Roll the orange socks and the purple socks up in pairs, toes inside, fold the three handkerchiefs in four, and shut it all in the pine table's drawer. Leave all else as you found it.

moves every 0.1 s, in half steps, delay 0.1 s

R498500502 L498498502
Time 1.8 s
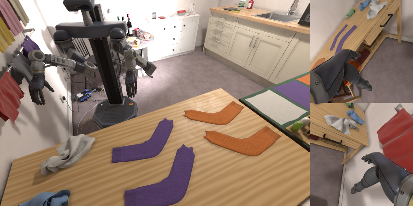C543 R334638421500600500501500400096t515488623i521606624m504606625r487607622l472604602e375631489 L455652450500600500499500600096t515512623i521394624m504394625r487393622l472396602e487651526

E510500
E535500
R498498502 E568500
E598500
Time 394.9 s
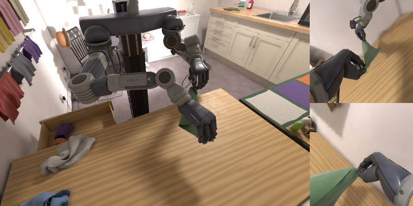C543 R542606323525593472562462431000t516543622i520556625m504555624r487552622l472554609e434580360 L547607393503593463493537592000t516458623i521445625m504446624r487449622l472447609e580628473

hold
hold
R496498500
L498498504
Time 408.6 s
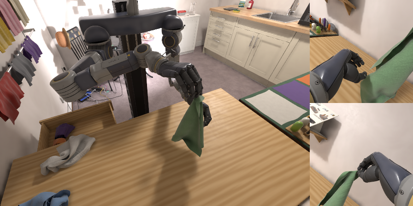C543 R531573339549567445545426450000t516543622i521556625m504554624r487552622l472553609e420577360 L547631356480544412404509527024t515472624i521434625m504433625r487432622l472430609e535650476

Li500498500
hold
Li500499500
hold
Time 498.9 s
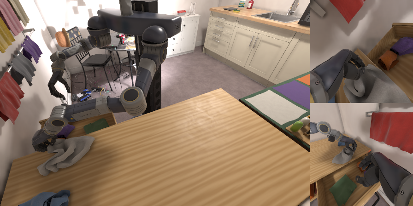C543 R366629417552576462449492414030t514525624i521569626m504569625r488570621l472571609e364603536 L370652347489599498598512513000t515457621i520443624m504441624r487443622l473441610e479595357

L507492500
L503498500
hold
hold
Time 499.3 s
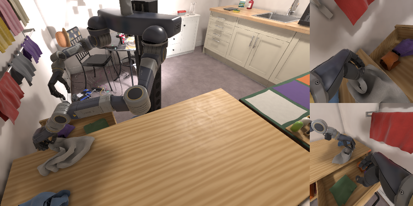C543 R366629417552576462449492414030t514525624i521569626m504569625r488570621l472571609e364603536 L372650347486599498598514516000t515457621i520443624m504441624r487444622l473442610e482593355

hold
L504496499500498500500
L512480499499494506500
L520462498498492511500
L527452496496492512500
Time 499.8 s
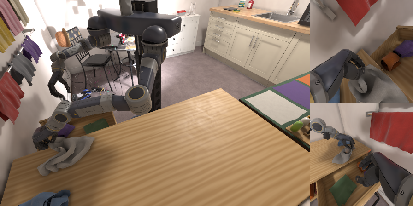C543 R365629417552576462449492414030t514525624i521569626m504569625r488570621l472571609e364603536 L373647347484599497597517518000t515457621i520443624m504441624r487444622l473442610e484592355

L529448496496490512500
L529444496496490512500e543480492
L528442495496490512500
L529440496496490512500
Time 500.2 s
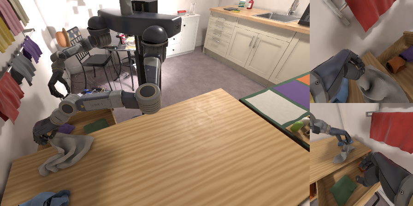C543 R366629417552576462449491414030t514525624i521569626m504569625r488570621l472571609e364603536 L379635345475596492593526525000t515457621i520443624m504441624r487444622l473442610e494589353

L529440496496490512500
L530440498496490512500
L529440499496490512500e534490500
L524440503496492512500
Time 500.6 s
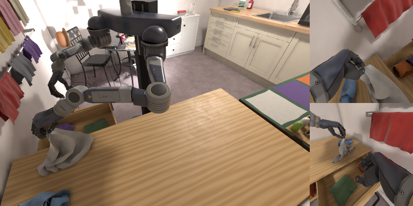C543 R366629417552576462449492414030t514525624i521569626m504569625r488570621l472571609e364603536 L385622344466593488588536531000t515457621i520443624m504441624r487444622l473442610e502588352

L521442505496492512500
L517444507495490513500
L516442508494490512500
L516440508492492513500e508496501
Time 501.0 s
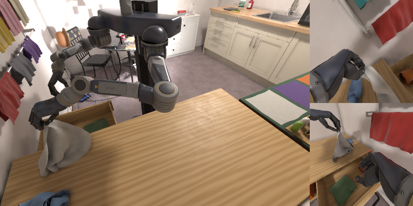C543 R366629417552576462449492414030t514525624i521569626m504569625r488570621l472571609e364603536 L388609345458589482582545536000t515457621i520443624m504441624r487444622l473442610e508587353

L516440508492492513500e510492500
L514442510492490513500e507496500
L513440511492490513500e504498499
L513442511492492513500e500496500
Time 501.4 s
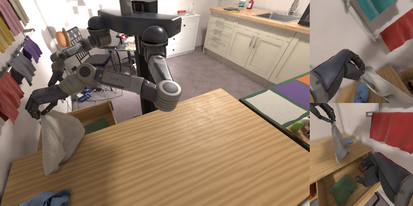C543 R366629417552576462449492414030t514525624i521569626m504569625r488570621l472571609e364603536 L391596346452583473574555538000t515457621i520443624m504441624r487444622l473442610e511586353

L511442509494492512500t501497499e499496498
L513444508492492513500e497496500
L511446509492490513500e492494499
L511448509492490513500e493494497
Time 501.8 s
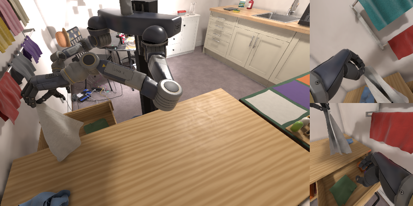C543 R366629417552576462449492414030t514525624i521569626m504569625r488570621l472571609e364603536 L393583348446577466566564539000t515457621i520443624m504441624r487444622l473442610e511585353

L510450510492492513500e493496497
L511454509493492515500e490500500
L510458507494492512500e487500499
L508476504496494508500e494498499
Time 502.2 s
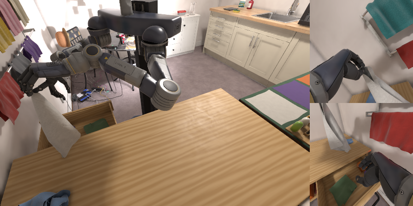C543 R366629417552576462449492414030t514525624i521569626m504569625r488570621l472571609e364603536 L395573349441569458556573540000t515456621i520442624m504441624r487444622l473442610e509584352

L504492502e496496501
Le500502500
hold
hold
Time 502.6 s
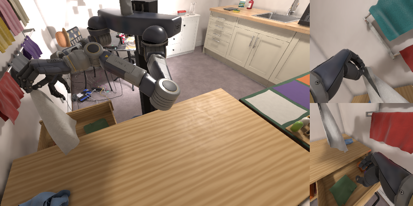C543 R366629417552576462449492414030t514525624i521569626m504569625r488570621l472571609e364603536 L395571349440567456554574540000t515456621i520442624m504441624r487444622l473442610e508584352

L501498502
hold
hold
hold
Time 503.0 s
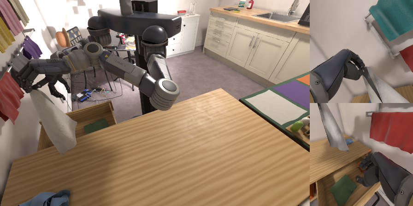C543 R366629417552576462449492414030t514525624i521569626m504569625r488570621l472571609e364603536 L395570349440567456554574540000t515456621i520442624m504441624r487444622l473442610e508584352

hold
hold
hold
hold
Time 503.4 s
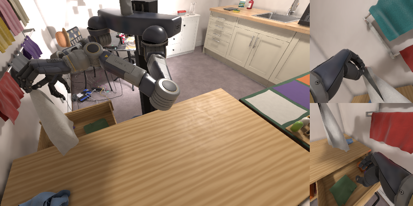C543 R366629417552576462449492414030t514525624i521569626m504569625r488570621l472571609e364603536 L395570349440567456554574540000t515456621i520442624m504441624r487444622l473442610e508584352

hold
hold
hold
hold
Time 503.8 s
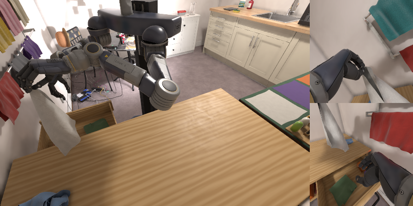C543 R366629417552576462449492414030t514525624i521569626m504569625r488570621l472571609e364603536 L395570349440567456554574540000t515456621i520442624m504441624r487444622l473442610e508584352

hold
hold
hold
hold
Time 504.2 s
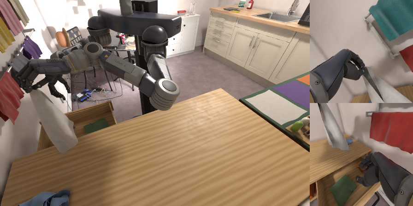C543 R366629417552576462449492414030t514525624i521569626m504569625r488570621l472571609e364603536 L395570349440567456554574540000t515456621i520442624m504441624r487444622l473442610e508584352

hold
B500500505
B500500514
B500500525
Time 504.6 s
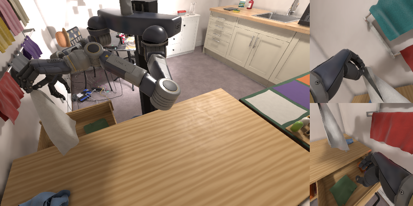C543 R366629416553576462450492414030t514525624i521569626m504569625r488570621l472571609e364603536 L396570349441567455553574540000t515456621i520442624m504441624r487444622l473442610e508584352

B500500534
B500500542
B499500549
B499500556
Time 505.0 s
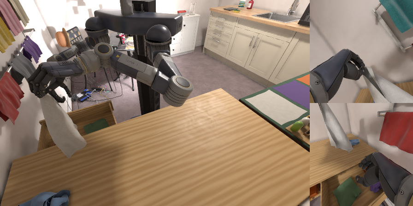C543 R373629405556576468460492409030t514525624i521569626m504569625r488570621l472571609e358603525 L411570341446567449549574546000t515456621i520442624m504441624r487444622l473442610e520584357

B500499563
B500499569
B499500573
B499500576
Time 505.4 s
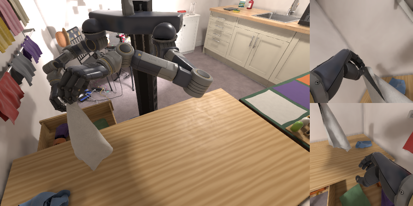C543 R389629388562576480479492403030t514525624i521569626m504569625r488570621l472571609e350603504 L438570333457567439539574555000t515456621i520442624m504441624r487444622l473442610e541584369

B500500579
B500499580
B500499580
B499500579
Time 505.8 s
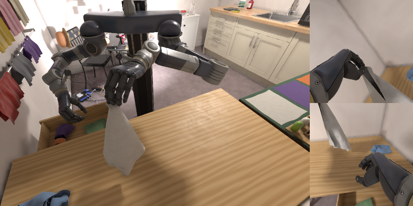C543 R412629371565576496503492400030t514525624i521569626m504569625r488570621l472571609e347603475 L473570329473567431524574562000t515456621i520442624m504441624r487444622l473442610e564584389

B499500576
B499500572
B500500568
B500500563
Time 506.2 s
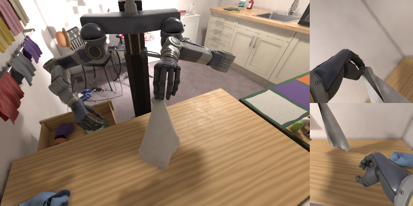C543 R437629361564576510526492404030t514525624i521569626m504569625r488570621l472571609e350603446 L506570334489567426509574566000t515456621i520442624m504441624r487444622l473442610e581584414

B500499557
B500499550
B500500541
B499500532
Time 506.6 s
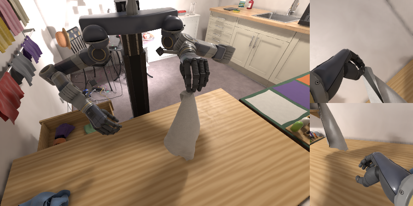C543 R456629357561576521542492409030t514525624i521569626m504569625r488570621l472571609e356603426 L528570342502567426498574567000t515456621i520442624m504441624r487444622l473442610e590584435

B499500524
B500500515
hold
hold
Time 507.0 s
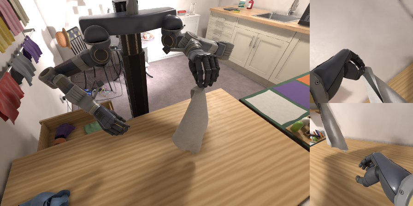C543 R464629357560576525547491412030t514525624i521569626m504569625r488570621l472571609e361603417 L537570347506567426494574567000t515456621i520442624m504441624r487444622l473442610e593584445

hold
hold
hold
hold
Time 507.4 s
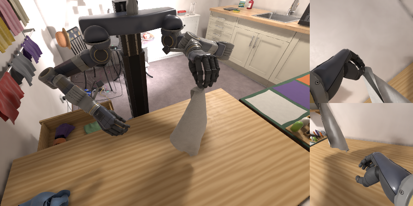C543 R463629356560576525547492412030t514525624i521569626m504569625r488570621l472571609e361603417 L536570346506567426494574567000t515456621i520442624m504441624r487444622l473442610e593584444

hold
hold
hold
hold
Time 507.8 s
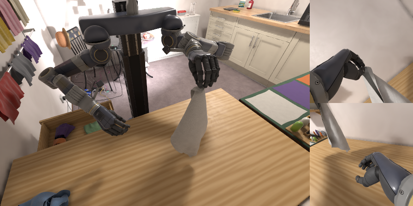C543 R463629356560576525547492412030t514525624i521569626m504569625r488570621l472571609e361603417 L536570346506567426494574567000t515456621i520442624m504441624r487444622l473442610e593584444

hold
hold
hold
hold
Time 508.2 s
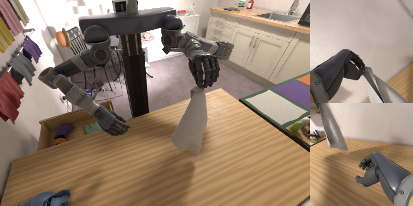C543 R463629357560576525547492412030t514525624i521569626m504569625r488570621l472571609e361603417 L536570346506567426494574567000t515456621i520442624m504441624r487444622l473442610e593584444

hold
hold
hold
hold
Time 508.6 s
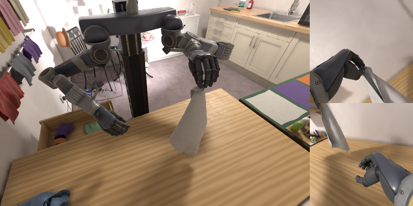C543 R463629357560576525547492412030t514525624i521569626m504569625r488570621l472571609e361603417 L536570346506567426494574567000t515456621i520442624m504441624r487444622l473442610e593584444

hold
hold
hold
hold
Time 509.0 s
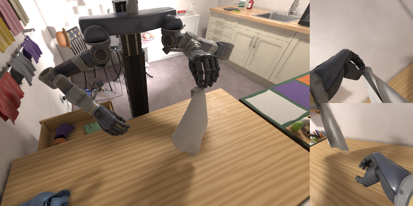C543 R463629356560576525547492412030t514525624i521569626m504569625r488570621l472571609e361603417 L536570346506567426494574567000t515456621i520442624m504441624r487444622l473442610e593584444

hold
hold
hold
hold
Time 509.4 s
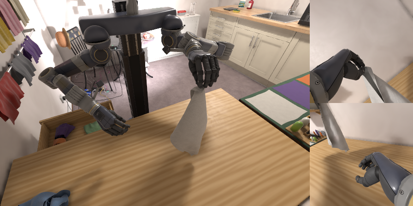C543 R463629357560576525547492412030t514525624i521569626m504569625r488570621l472571609e361603417 L536570346506567426494574567000t515456621i520442624m504441624r487444622l473442610e593584444

hold
hold
hold
hold
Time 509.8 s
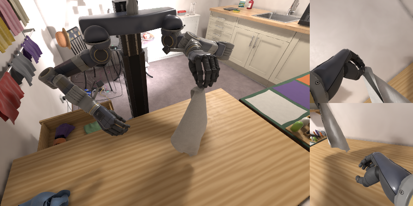C543 R463629357560576525547492412030t514525624i521569626m504569625r488570621l472571609e361603417 L536570346506567426494574567000t515456621i520442624m504441624r487444622l473442610e593584444

hold
hold
hold
hold
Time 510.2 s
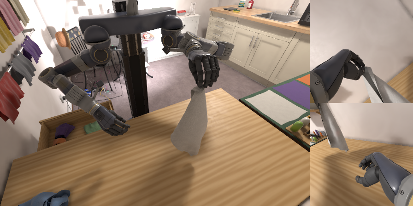C543 R463629356560576525547492412030t514525624i521569626m504569625r488570621l472571609e361603417 L536570346506567426494574567000t515456621i520442624m504441624r487444622l473442610e593584444

hold
hold
hold
hold
hold
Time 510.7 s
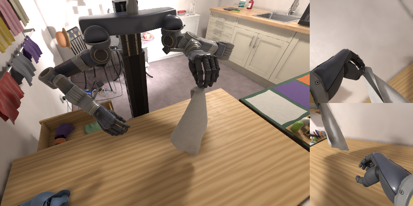C543 R463629356560576525547492412030t514525624i521569626m504569625r488570621l472571609e361603417 L536570346506567426494574567000t515456621i520442624m504441624r487444622l473442610e593584444

hold
hold
hold
hold
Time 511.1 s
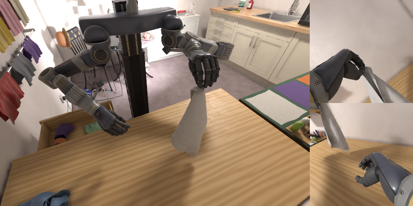C543 R463629357560576525547492412030t514525624i521569626m504569625r488570621l472571609e361603417 L536570346506567426494574567000t515456621i520442624m504441624r487444622l473442610e593584444

hold
R522498505502506496500
R543498507503512493500i500499500
R551498509504514491500t501500500
R551498509502514490500t501501500m500499500r500499500
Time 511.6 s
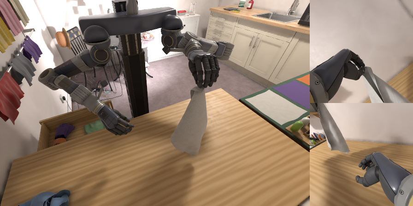C543 R469629357564574522542492409029t514524624i521569626m504569625r488570621l472571609e361603415 L536570346506567426494574567000t515456621i520442624m504441624r487444622l473442610e593584444

R551498509502514490500
R551496509504514491500t500500501i500499500l500499500
R551496509504516491500t500501500
R551496509502516490500
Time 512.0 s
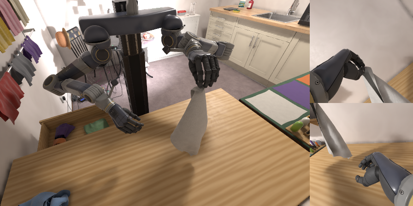C543 R481628358571568517531491405028t515525625i521568626m504568625r488569621l472571609e366610410 L536570346506567426494574567000t515456621i520442624m504441624r487444622l473442610e593584444

R550496506502514490500e551564494
R549498508502514490500e554562495
R549498508504516491500e563564501
R549498508504516491500i500499500r500499500l500499500e567562505
